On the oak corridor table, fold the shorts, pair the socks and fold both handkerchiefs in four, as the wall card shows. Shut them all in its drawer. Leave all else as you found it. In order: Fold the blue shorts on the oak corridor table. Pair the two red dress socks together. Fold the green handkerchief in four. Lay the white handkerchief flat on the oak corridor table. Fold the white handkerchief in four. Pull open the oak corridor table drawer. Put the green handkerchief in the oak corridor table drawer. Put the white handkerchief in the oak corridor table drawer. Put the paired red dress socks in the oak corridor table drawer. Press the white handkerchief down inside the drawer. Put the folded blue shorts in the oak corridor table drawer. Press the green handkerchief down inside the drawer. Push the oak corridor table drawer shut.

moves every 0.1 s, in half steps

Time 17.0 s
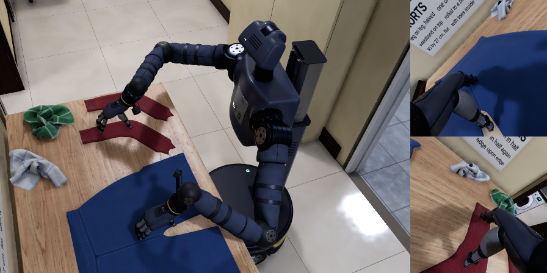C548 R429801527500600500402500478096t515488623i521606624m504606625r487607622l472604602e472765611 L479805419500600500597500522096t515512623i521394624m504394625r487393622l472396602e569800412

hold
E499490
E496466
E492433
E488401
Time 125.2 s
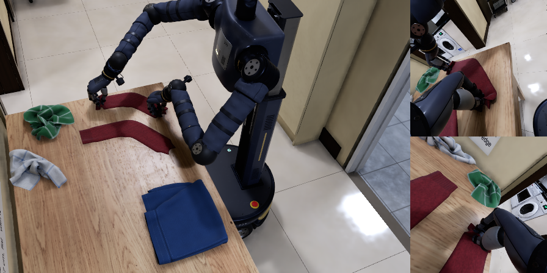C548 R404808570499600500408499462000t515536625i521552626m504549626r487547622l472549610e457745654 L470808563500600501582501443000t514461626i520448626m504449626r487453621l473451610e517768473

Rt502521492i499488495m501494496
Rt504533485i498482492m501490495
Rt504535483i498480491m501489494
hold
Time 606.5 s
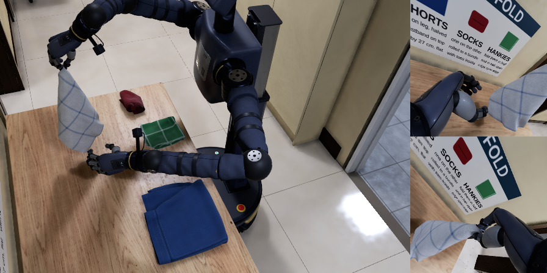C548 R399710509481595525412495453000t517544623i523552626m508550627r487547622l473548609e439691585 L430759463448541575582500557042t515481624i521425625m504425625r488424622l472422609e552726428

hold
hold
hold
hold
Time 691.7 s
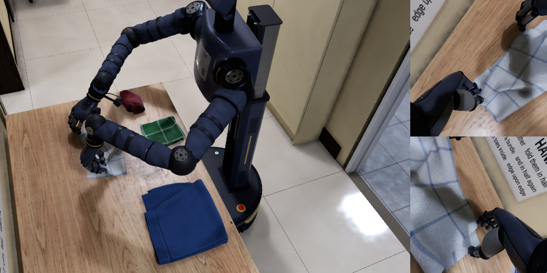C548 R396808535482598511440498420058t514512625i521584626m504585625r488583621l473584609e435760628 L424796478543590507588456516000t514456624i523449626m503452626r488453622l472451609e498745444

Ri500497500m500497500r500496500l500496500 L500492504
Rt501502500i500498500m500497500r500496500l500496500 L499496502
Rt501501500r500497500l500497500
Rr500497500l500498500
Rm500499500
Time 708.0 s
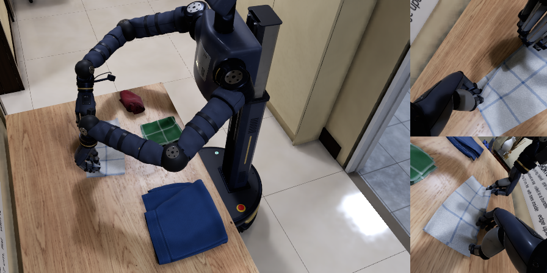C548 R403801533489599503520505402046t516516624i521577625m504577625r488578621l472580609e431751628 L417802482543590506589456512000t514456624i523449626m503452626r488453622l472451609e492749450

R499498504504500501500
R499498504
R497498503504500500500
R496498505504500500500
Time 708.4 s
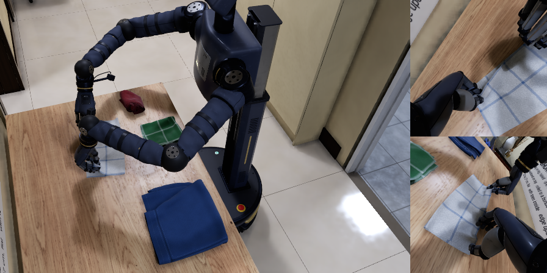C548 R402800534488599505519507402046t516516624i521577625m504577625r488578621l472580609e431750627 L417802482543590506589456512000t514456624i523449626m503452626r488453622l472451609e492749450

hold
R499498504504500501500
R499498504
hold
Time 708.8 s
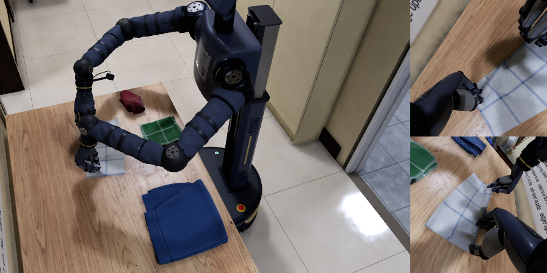C548 R402800535488599508519510402046t516516624i521577625m504577625r488578621l472580609e430749627 L417803482543590506589456512000t514456624i523449626m503452626r488453622l472451609e492749450

R499500502
hold
hold
Lt505470484i496521490
L498498499t503481491i497512495m501502497r499494500l499495501
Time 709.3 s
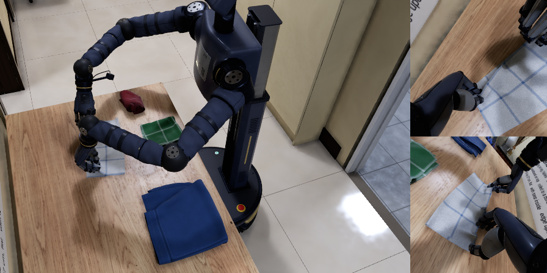C548 R401800535488599508519510402046t516516624i521577625m504577625r488578621l472580609e430749627 L417803482544590506589456512000t514456624i523449626m503452626r488453622l472451609e492749450

Lt502503498i499495499m501489500r499488501l499488501
L496498499t501519501i499486500m500478502r499480500l500482500
L498498499t501523502i500484500m500483501r500485500
L498496499t500519501i499485499m501488499r501492499l501493499
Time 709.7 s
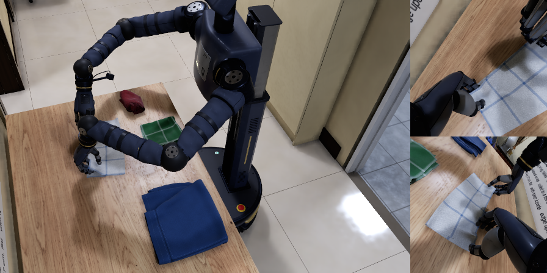C548 R401800535488599508519510402046t516516624i521577625m504577625r488578621l472580609e430749627 L417802482544590506589456512019t515470624i521436626m503434627r487435622l472434610e492748450

Lt500507500i500494499m501496498r501495500l501494500
L498498499t500501500m500498499
Lt500499500
hold
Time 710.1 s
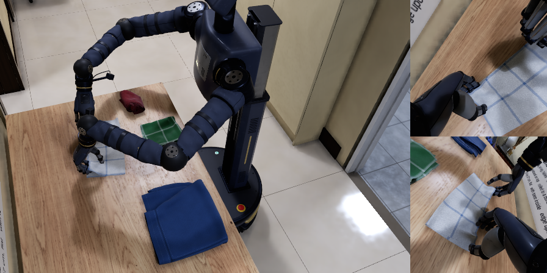C548 R401800535488599508519510402046t516516624i521577625m504577625r488578621l472580609e430749627 L416802482543590506589456512031t515476624i521430625m504430625r488430622l473428610e491748450

Lt500499500
hold
L498500499
R499492502498500499500 L486498497499500502500
R498482506497498497500e497488507 L475496492499500504500
R494474509495496496500 L469492490500500506500
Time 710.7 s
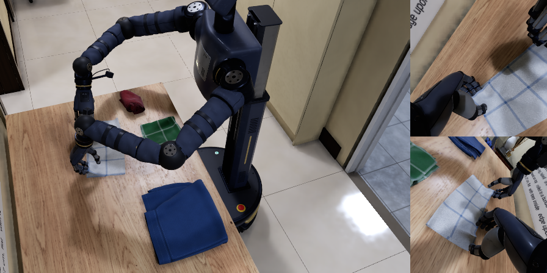C548 R401797536489599506521508402046t516516624i521577625m504577625r488578621l472580609e430748628 L413801481542591505590458512030t515476624i521430625m504430625r488430622l473428610e490748451

R494470509493496495500 L468486488499500508500e490486505
R495470507494496493500 L475476486497500512500
R495472507494496493500 L486468486498500516500
R497476507495496496500 L496464483498500516500
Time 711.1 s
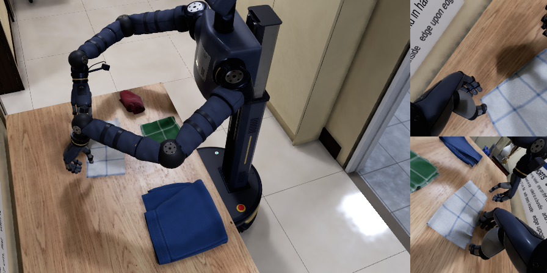C548 R400791537493600501524503403046t516516624i521577625m504577625r488578621l472580609e430747630 L408796478533594504593466512030t515476624i521430625m504430625r488430622l473428610e489745451

R497480507495496496500 L500462483498500516500
R498486506 L503466488497500512500
R497492503497500497500 L504476491499500508500
L502486494
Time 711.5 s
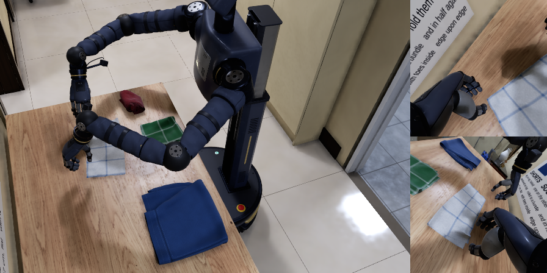C548 R400789538495600498525500403046t516516624i521577625m504577625r488578621l472580609e430746631 L408790475525597503596474512030t515476624i521430625m504430625r488430622l473428610e493744447

R500498500500500500500 L501496498
hold
hold
R500500494t499499500i500501500m500501500r500501500l500501500 L511496504499508502500t500505500i500495500m500496500r500495500l500495500
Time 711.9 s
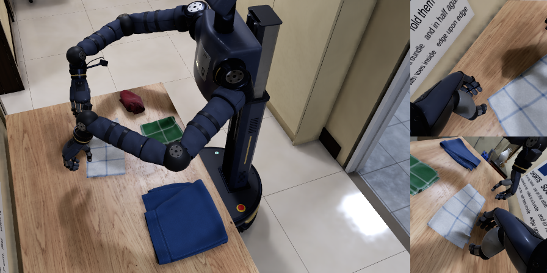C548 R400789538495600499525500403046t516516624i521577625m504577625r488578621l472580609e430746631 L408790475525597503596474512031t515476624i521430625m504430625r488430622l473428610e494743447

R501500487501500498500 L520492510500518504500t500509500i500491500m500491500r500491500l500491500
R503498482501500496500 L529488514502528507500
R503496475 L537488516502532507500
R504498474501502498500 L538490517502534507500
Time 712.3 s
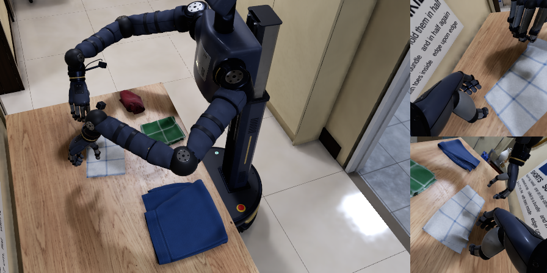C548 R400788534497600499525500403048t515515624i521578625m504578625r488579621l472581609e429746627 L415787478520598499598479492048t515484624i521422625m504421625r488422622l473420610e499744443

R503498475501502496500 L538492519502536507500
R502498477500502496500 L535492520502536507500
R504498478 L533494519502536507500
R507500477501502498500 L531498519502536507500e530496484
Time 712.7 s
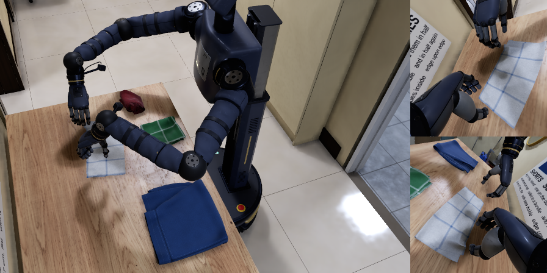C548 R401788529499600500524500403048t515515624i521578625m504578625r488579621l472581609e429746622 L422786482514599495593485466048t515485624i521421625m504421625r488421622l473420610e506744439

R507500477501502496500 L531500521503536508500
R506500479 L528500522503536508500
R505502481501500498500 L525502525504534506500
R507504481501500498500 L523506530504534506500
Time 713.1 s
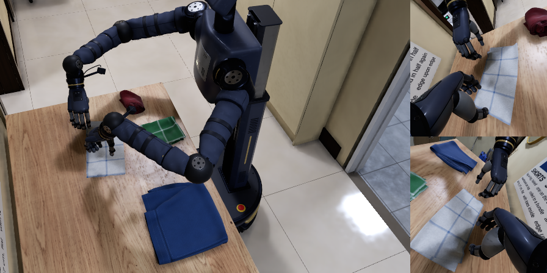C548 R403788524502600500523500403048t515515624i521578625m504578625r488579621l472581609e429746617 L427786487507600494581491442048t515485624i521421625m504421625r488421622l473420610e511744437

R507504481 L522506532504536506500
R507504481501502498500 L521508534502536505500
R508504480 L518508535502536507500
R508506480499500497500 L515510538503536508500
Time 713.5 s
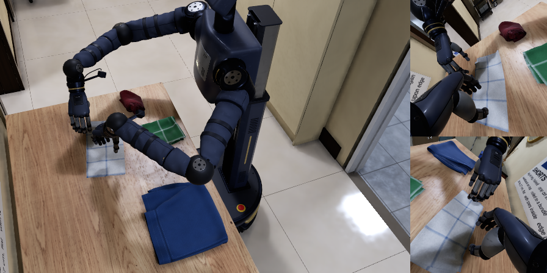C548 R404789520503600501522500403048t515515624i521578625m504578625r488579621l472581609e429746613 L431788495500600495563496422048t515485624i521421625m504421625r488421622l473420610e512747437

R508508480500500496500 L514512540504536506500
R509508476 L512514541504536506500
R510510474501502498500e501496477 L507516543502534505500
R515524467 L501528552503532503500
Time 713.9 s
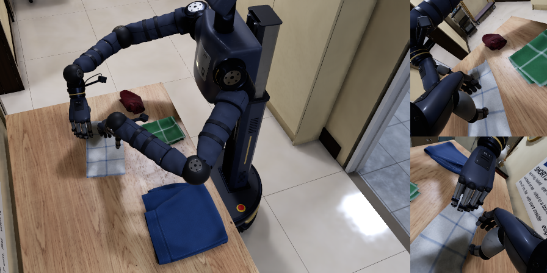C548 R406792514505600501522500402048t515515624i521578625m504578625r488579621l472581609e429747609 L433791504495600498541500409048t515485624i521421625m504421625r488421622l473420610e510750439

R518538464500500500500 L498540561502532501500
R517548468498498499500 L495548552500528500500
R511548478 L495548535500522500500
R506542491 L498542516502512501500e489514513
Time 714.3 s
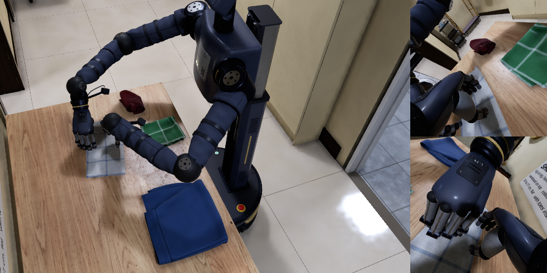C548 R409802509506600500522499403048t515515624i521578625m504578625r488579621l472581609e432751603 L432802514495600499523501403048t515485624i521421625m504421625r488421622l473420610e503756445

R503532497 L500530506
R502518501 L500516500
L502506501500500500500
hold
hold
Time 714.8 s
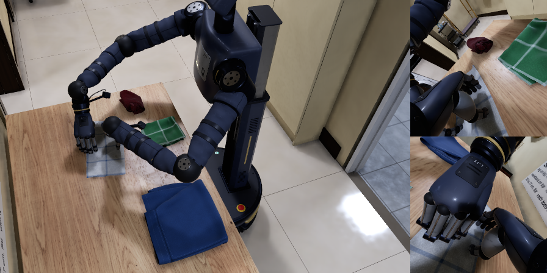C548 R409805508506600500522499403048t515515624i521578625m504578625r488579621l472581609e432753602 L432805514495600500522501403048t515485624i521421625m504421625r488421622l473420610e502757446

R500502500 L500502500
R500506500498500499500 L498506499502500501500
R500510500496500500500 L500510500504500501500
R499512502496500500500 L501512498
